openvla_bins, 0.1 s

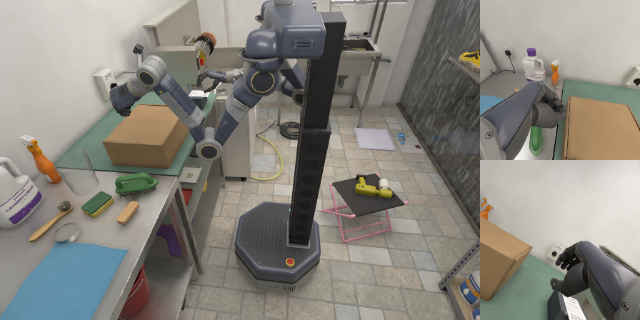R -192 -372 1364, -71 53 47, -70 -62 -37, 28, tips 15 25 124, 21 68 126, 4 68 125, -12 69 122, -27 71 109. L -390 -197 929, -14 20 97, 96 -22 19, 0, tips 15 -42 124, 21 -52 126, 4 -50 125, -13 -51 121, -28 -53 109. Base. Camera 1616, -5 -77 -64

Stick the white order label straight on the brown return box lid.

135 117 143 130 126 133 73 128 128 128 128 128 128 128 128 128 128 128 128 128 128 128 128 128 128 128 128 128 0 128 128 128 128 128 128 128 128 128 128 128 128 128 128 128 128 128 128
